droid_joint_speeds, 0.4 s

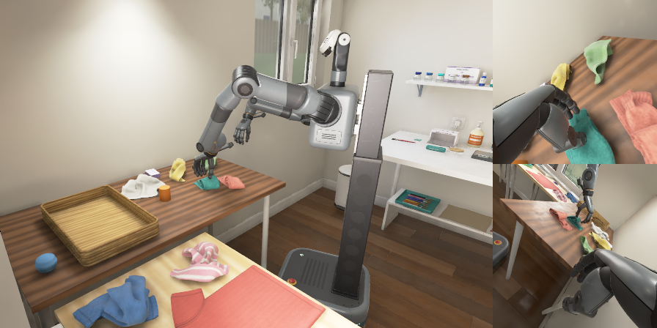R joints 29 48 -15 87 86 -84 -57, 584 -283 841, 0 1 -100, 22 98 1, 40, tips 17 18 124, 26 76 124, 6 75 125, -15 75 121. L joints 106 55 -147 93 -43 -2 172, 590 183 799, -3 0 -100, -92 39 2, 36, tips 17 -21 124, 26 -73 124, 6 -73 124, -15 -73 121. Torso joints 607. Base. Camera -83 1379 1378, 34 -87 -36, -93 -37 2

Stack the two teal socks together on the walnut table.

[0.00, 0.00, 0.00, 0.00, 0.00, 0.00, 0.00, 0.58, 0.000, 0.000, 0.000, 0.000, 0.000, 0.000, 0.000, 0.000, 0.000, 0.000, 0.000, 0.000, 0.21, 0.27, 0.09, 0.14, -0.03, 0.28, -0.19, 0.55, 0.000, 0.011, 0.000, 0.001, -0.010, 0.000, 0.000, -0.011, 0.000, -0.001, -0.012, 0.000, 0.000, 0.000, 0.000, 0.000]
